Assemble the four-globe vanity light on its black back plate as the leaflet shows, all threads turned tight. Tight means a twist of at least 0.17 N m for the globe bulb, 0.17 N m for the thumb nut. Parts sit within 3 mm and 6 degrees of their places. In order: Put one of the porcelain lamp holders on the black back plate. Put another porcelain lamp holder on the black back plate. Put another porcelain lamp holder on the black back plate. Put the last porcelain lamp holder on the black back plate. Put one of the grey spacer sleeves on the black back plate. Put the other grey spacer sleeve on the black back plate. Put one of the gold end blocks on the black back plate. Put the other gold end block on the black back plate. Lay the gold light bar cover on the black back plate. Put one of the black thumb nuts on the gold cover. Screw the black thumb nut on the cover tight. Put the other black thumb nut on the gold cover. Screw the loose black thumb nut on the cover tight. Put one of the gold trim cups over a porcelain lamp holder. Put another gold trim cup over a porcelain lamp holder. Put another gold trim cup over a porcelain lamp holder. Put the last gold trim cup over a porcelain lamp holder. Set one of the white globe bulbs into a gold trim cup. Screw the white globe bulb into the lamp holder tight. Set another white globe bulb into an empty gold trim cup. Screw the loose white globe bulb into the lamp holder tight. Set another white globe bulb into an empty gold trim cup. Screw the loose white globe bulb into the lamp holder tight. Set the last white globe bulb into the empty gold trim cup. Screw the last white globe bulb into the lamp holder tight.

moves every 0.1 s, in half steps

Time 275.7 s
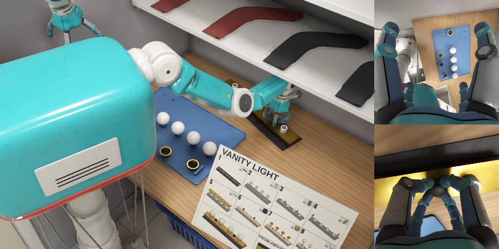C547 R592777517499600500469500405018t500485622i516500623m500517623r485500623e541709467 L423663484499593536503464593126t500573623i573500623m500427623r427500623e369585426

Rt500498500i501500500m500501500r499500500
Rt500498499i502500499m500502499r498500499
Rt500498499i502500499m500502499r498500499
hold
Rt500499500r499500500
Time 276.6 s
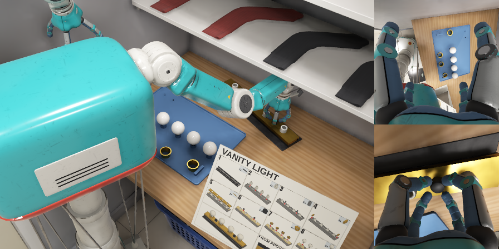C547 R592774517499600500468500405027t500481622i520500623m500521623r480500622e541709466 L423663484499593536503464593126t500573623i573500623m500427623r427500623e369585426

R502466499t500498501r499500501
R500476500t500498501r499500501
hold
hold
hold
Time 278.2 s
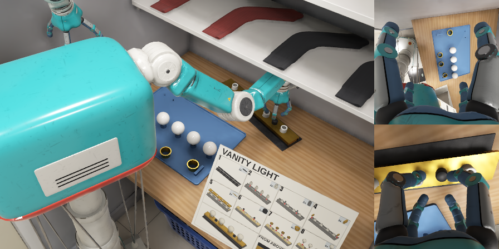C547 R589766519500600500475500403049t500468623i531500623m500531623r469500623e541710463 L422663484499593536503464593126t500573623i573500623m500427623r427500623e369585426

R461480529501468497500
R457492530501466497500
R454494532501464497500
R454496532501464497500
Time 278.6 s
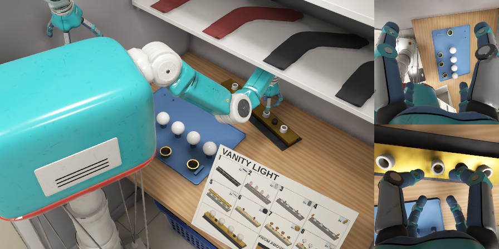C547 R579763526503600501501501400053t500467623i533500623m500533623r467500623e539713463 L423663484499593536503464593126t500573623i573500623m500427623r427500623e369585426

R456496531501464497500
R456494531501464497500
R456494531501464497500
R455496530501464497500e498500505
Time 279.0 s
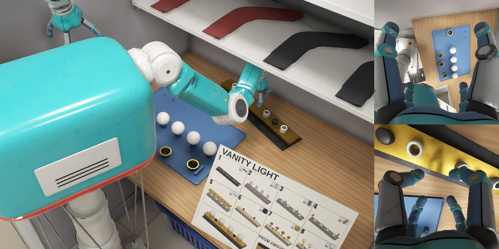C547 R569763533505600503528501404053t500467623i533500623m500533623r467500623e537714464 L423663484499593536503464593126t500573623i573500623m500427623r427500623e369585426

R454496528499464498500
R454496528499464498500
R452494529499464498500
R452494529498464497500
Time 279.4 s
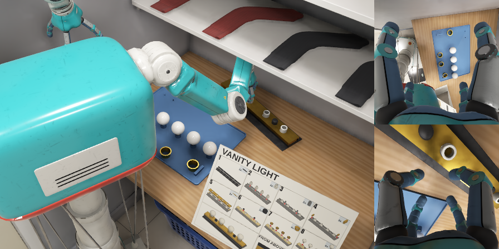C547 R559762539507600504553500415053t500467623i533500623m500533623r467500623e536714466 L423663484499593536503464593126t500573623i573500623m500427623r427500623e369585426

R451494527500464496500
R452496524498464497500
R450496521496466497500
R450494521498464497500
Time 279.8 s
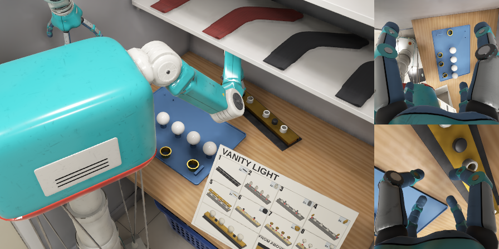C547 R548761544509599504574496433053t500467623i533500623m500533623r467500623e535715469 L423663484499593536503464593126t500573623i573500623m500427623r427500623e369585426

R448496517498464497500
R447496516496466497500
R445494512495466496500
R445494508495464496500
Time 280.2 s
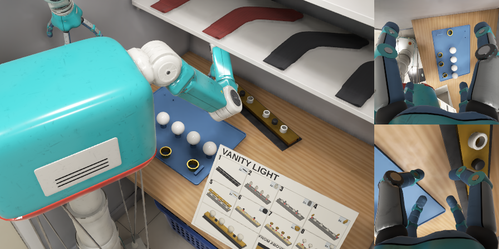C547 R536761547511599505589492455053t500467623i533500623m500533623r467500623e533715471 L422663484499593536503464593126t500573623i573500623m500427623r427500623e369585426

R445494501494464497500e502496508
R447494495494466497500
R448496488494466497500
R446496482494464497500
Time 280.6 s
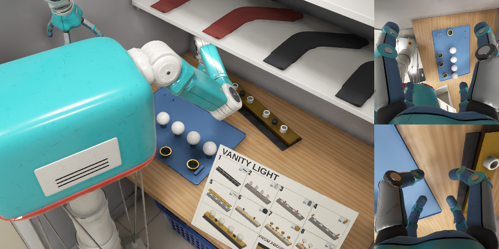C547 R524760546514599504597487481053t500467623i533500623m500533623r467500623e533715473 L423663484499593536503464593126t500573623i573500623m500427623r427500623e369585426

R451496474493464495500
R455496468493466492500
R456498462492464493500
R462498460493464495500
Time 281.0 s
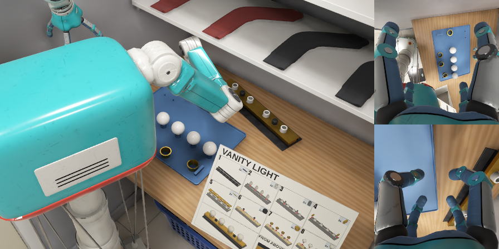C547 R514760539518598503598481509053t500467623i533500623m500533623r467500623e534715470 L422663484499593536503464593126t500573623i573500623m500427623r427500623e369585426

R467498457491466496500
R471498452491466496500
R475498450491466496500
R479500450491466496500
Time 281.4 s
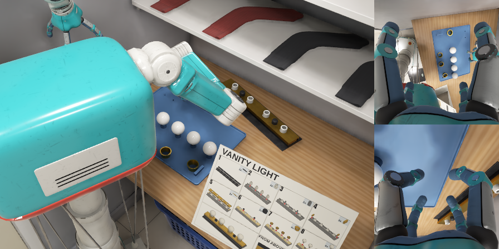C547 R507760529522598502591479536053t500467623i533500623m500533623r467500623e536714466 L422663484499593536503464593126t500573623i573500623m500427623r427500623e369585426

R483500448490466499500e523484480
R486498446489466501500
R488500445489466501500
R491500446489466501500
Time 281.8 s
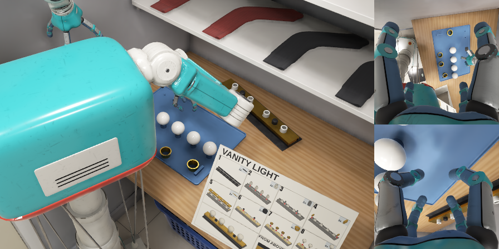C547 R504761517522598501578482560053t500467623i533500623m500533623r467500623e541711461 L423663484499593536503464593126t500573623i573500623m500427623r427500623e369585426

R494500444489466501500
R497498445489464501500
R498498446490464503500
R499500445489466504500
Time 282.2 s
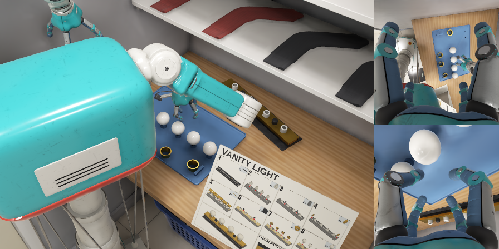C547 R503761505521598499559488580053t500467623i533500623m500533623r467500623e547706456 L422663484499593536503464593126t500573623i573500623m500427623r427500623e369585426

R501500444489466504500
R501500444490466506500
R501500444490466506500
R503500443490466506500
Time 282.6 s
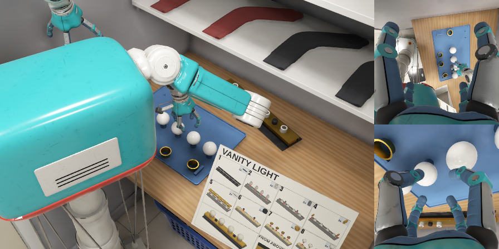C547 R503762492518598496537497593053t500467623i533500623m500533623r467500623e552699450 L422663484499593536503464593126t500573623i573500623m500427623r427500623e369585426

R504500445490466508500
R506498444490464508500
R506498444490464508500
R507502446490466508500
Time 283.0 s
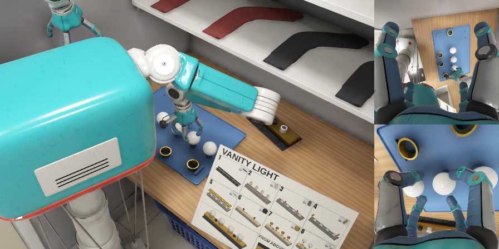C547 R504762480514599494510505599053t500467623i533500623m500533623r467500623e557691445 L423663484499593536503464593126t500573623i573500623m500427623r427500623e369585426

R509508450490466508500
R513514454491464509500
R517528461493466508500
R518538467493472508500
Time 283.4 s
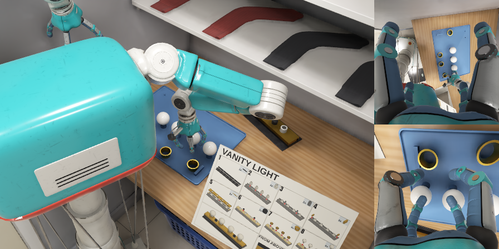C547 R507766470510599491484511598053t500467623i533500623m500533623r467500623e560683442 L422663484499593536503464593126t500573623i573500623m500427623r427500623e369585426

R514536476496480505500
R509528483497486504500
R502514492
hold
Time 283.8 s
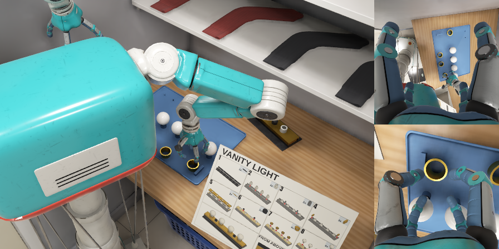C547 R509773466508599490472512595053t500467623i533500623m500533623r467500623e560682441 L423663484499593536503464593126t500573623i573500623m500427623r427500623e369585426

hold
hold
R503496496
R505496493501498502500
R504506486500496504500
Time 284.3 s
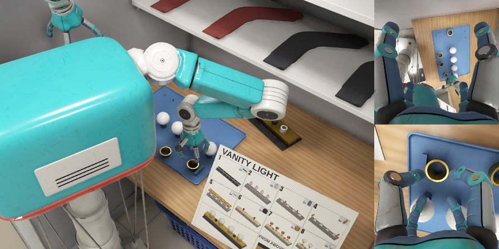C547 R509772465507599490472512595053t500467623i533500623m500533623r467500623e560681440 L422663484499593536503464593126t500573623i573500623m500427623r427500623e369585426

R502522483500496504500
R497534483500496504500
R494538490500498504500
R494534494
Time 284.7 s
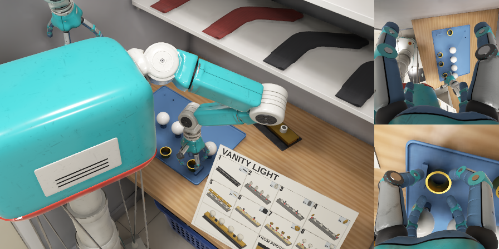C547 R509779462504599490469511595053t500467623i533500623m500533623r467500623e559684438 L423663484499593536503464593126t500573623i573500623m500427623r427500623e369585426

R496524497
R499512498
hold
hold
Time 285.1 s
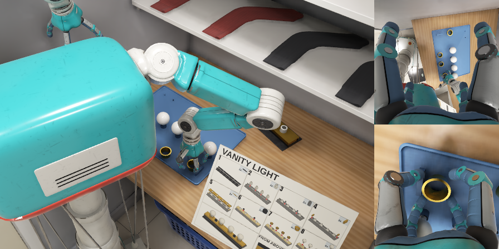C547 R508783462504599490469511595053t500467623i533500623m500533623r467500623e558687437 L422663484499593536503464593126t500573623i573500623m500427623r427500623e369585426

hold
R502496499t500501500i499500500m500498500r502500500
Rt500507498i489500497m500489497r511500497
Rt500516495i477500492m500477492r523500492
Rt500524490i467500484m500467483r533500483
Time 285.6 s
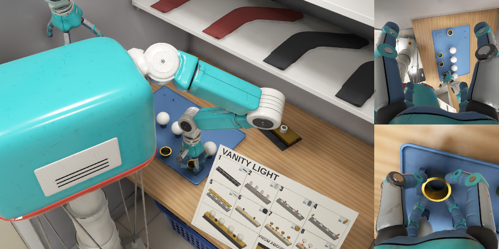C547 R509783462504599490469511595037t500474621i525500621m500524621r475500621e558687437 L423663484499593536503464593126t500573623i573500623m500427623r427500623e369585426

Rt500519492i474500487m500474487r527500486
Rt500496503i505500503m500506503r494500503
Rt500496502i502500502m500503502r497500502
Rt500502500i495500499m500495499r505500499
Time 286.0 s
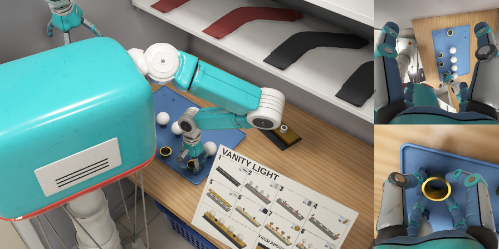C547 R509783462504599490469511595041t500472623i527500623m500526623r473500623e558687437 L423663484499593536503464593126t500573623i573500623m500427623r427500623e369585426

Rt500509497i487500495m500487495r514500495
Rt500511496i485500494m500485494r516500494
R500496500
R498484501t500508497
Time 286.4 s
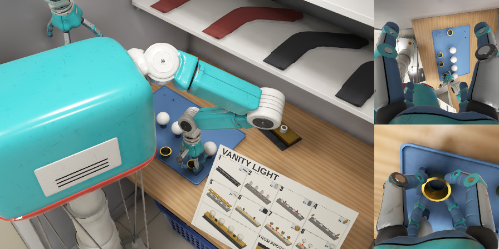C547 R509782462504599490469511595037t500474622i525500622m500524622r475500622e558686437 L423663484499593536503464593126t500573623i573500623m500427623r427500623e369585426

R497468504502502499500
R497448515502508499500
R495432528501516497500m500487495
R492426543503524496500
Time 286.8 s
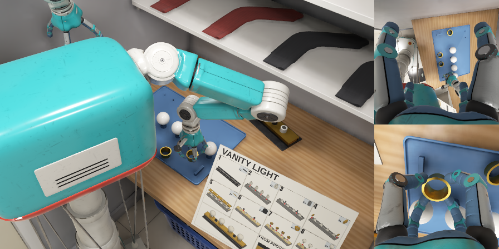C547 R508770466505599490478510597037t500474622i525500622m500524622r475500622e560681439 L423663484499593536503464593126t500573623i573500623m500427623r427500623e369585426

R492430555503532494500e508486527
R492442559503536494500
R493458561505536493500
R496478559506536494500
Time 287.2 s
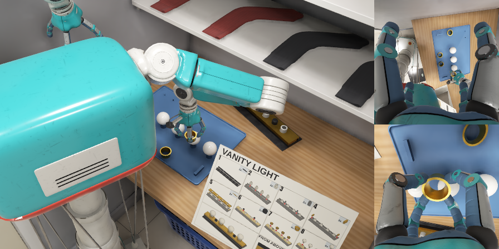C547 R506759479507599492504508600037t500474622i525500622m500524622r475500622e560681445 L422663484499593536503464593126t500573623i573500623m500427623r427500623e369585426

R499494556504536495500
R501502556506538494500
R500504557506536494500
R501502556506536494500
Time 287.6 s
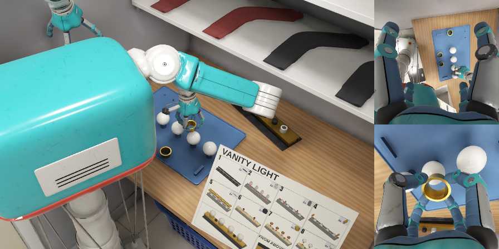C547 R506760492509599493532503595037t500474622i525500622m500524622r475500622e557689449 L423663484499593536503464593126t500573623i573500623m500427623r427500623e369585426

R503502555506536494500
R505502554506536494500
R507502553507536496500
R511502553507536496500
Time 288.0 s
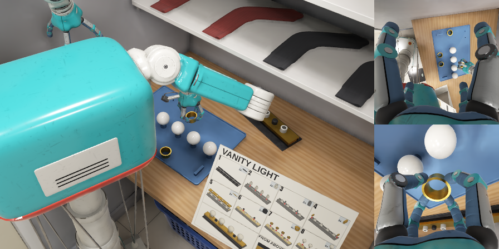C547 R507761504511599495556498583037t500474622i525500622m500524622r475500622e553696454 L422663484499593536503464593126t500573623i573500623m500427623r427500623e369585426

R513504552508536498500
R517504552508536498500
R524502548508536498500
R531502544510536501500
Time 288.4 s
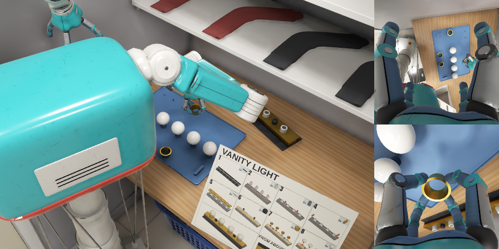C547 R512762515511599497577493564037t500474622i525500622m500524622r475500622e550701458 L422663484499593536503464593126t500573623i573500623m500427623r427500623e369585426

R536502540511534503500
R543500533511534503500
R549500526510536506500
R555502517508538507500
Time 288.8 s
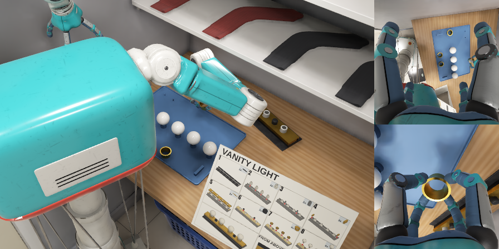C547 R521763523506600502591493540037t500474622i525500622m500524622r475500622e549703456 L422663484499593536503464593126t500573623i573500623m500427623r427500623e369585426

R557502512507536508500e504498479
R558502506505536509500
R558502506505536509500
R559502504505536509500
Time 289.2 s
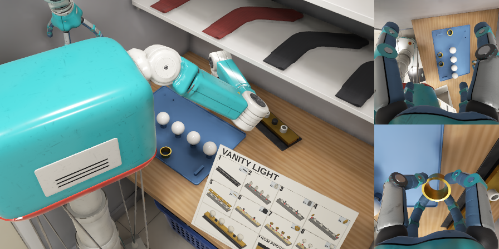C547 R534764525500600505599499513037t500474622i525500622m500524622r475500622e549703451 L423663484499593536503464593126t500573623i573500623m500427623r427500623e369585426

R558502502503536510500
R557500503500536509500
R557500503499536507500
R556502501499536507500
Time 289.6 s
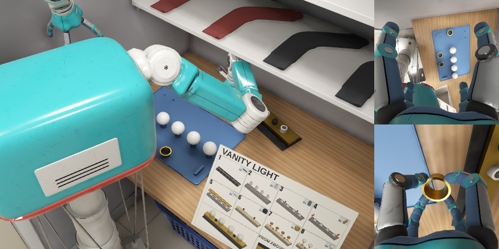C547 R546764526494600505599506485037t500474622i525500622m500524622r475500622e549704450 L423663484499593536503464593126t500573623i573500623m500427623r427500623e369585426

R556502499498534505500
R557502496497536504500
R556500494497536504500
R556500490497536504500
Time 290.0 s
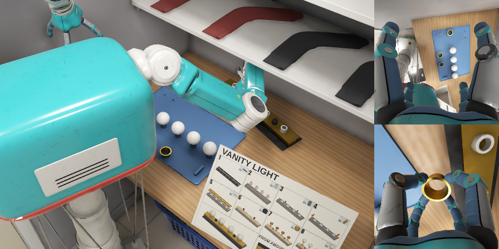C547 R559765526492600505591510459037t500474622i525500622m500524622r475500622e549704451 L423663484499593536503464593126t500573623i573500623m500427623r427500623e369585426

R555500488498536501500
R555502483500536500500
R556502481500536500500
R551500476500536500500
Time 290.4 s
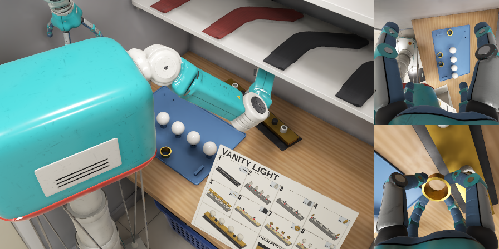C547 R571766522492599507576510436037t500474622i525500622m500524622r475500622e549704451 L423663484499593536503464593126t500573623i573500623m500427623r427500623e369585426

R550500475499536498500
R551502472501536497500
R551500472502536499500
R552500469503538501500
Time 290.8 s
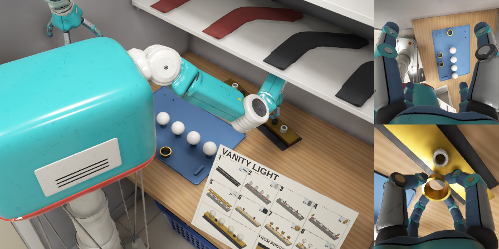C547 R582767517494599509555511417037t500474622i525500622m500524622r475500622e549703449 L423663484499593536503464593126t500573623i573500623m500427623r427500623e369585426

R549500468503536501500
R548502467502536499500
R547502469503536498500
R543500470504534500500
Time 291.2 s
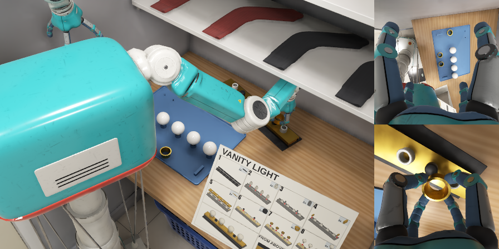C547 R593768510497599513530513406037t500474622i525500622m500524622r475500622e550703447 L423663484499593536503464593126t500573623i573500623m500427623r427500623e369585426

R539500471503530501500
R530502479502522499500
R517502489502514499500
R508500493500506500500
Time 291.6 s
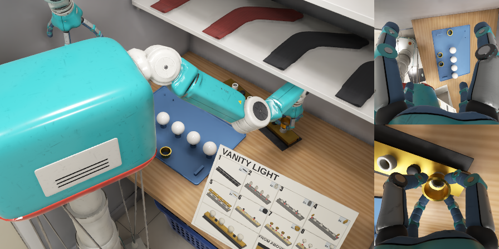C547 R598769506498599514516514402037t500474622i525500622m500524622r475500622e550702446 L423663484499593536503464593126t500573623i573500623m500427623r427500623e369585426

hold
R500496500500500500500
R498498501
hold
R497502499497500504500
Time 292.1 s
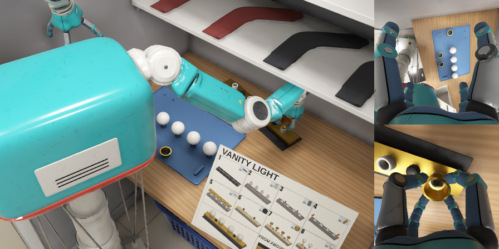C547 R599769506498599514515514402037t500474622i525500622m500524622r475500622e550702447 L423663484499593536503464593126t500573623i573500623m500427623r427500623e369585426

R496506497496500505500
R497508499497500504500
R498508501
R498508501
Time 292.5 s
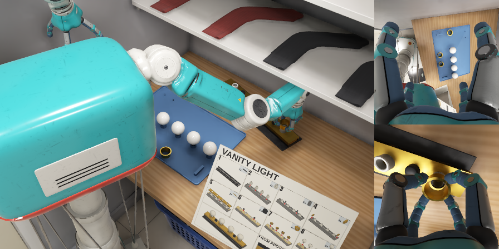C547 R598771506496599512515513402037t500474622i525500622m500524622r475500622e550702449 L423663484499593536503464593126t500573623i573500623m500427623r427500623e369585426

R500508500m501487495
R500508500m501487495
R500506500m501487495
R500508500m501487495
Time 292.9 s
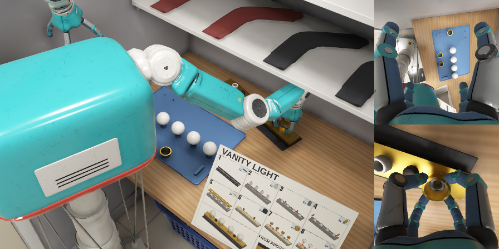C547 R598773506496599512515513402037t500474622i525500622m500524622r475500622e550703450 L423663484499593536503464593126t500573623i573500623m500427623r427500623e369585426

R500508500m501487495
R500508500m501487495
R500508500m501487495
R500508500m501487495
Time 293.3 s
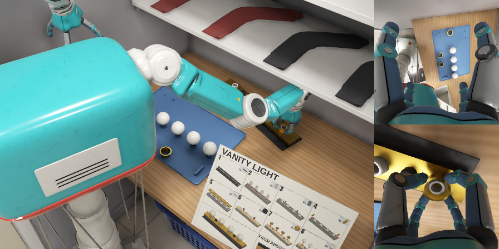C547 R598775506496599512515513402037t500474622i525500622m500524622r475500622e549703451 L423663484499593536503464593126t500573623i573500623m500427623r427500623e369585426

R500506500m501487495
R500504500m501487495
Rm501487495
Ri487501495m501487495r514501494
Ri487501495m501488495r514501494
Rt500507498i489501497m501490497r511501496
Rt500503499i496500499m500496499r504500499
Rt500499500i501500500m500501500r499500500
Rt500498500i502500500m500502500r498500500
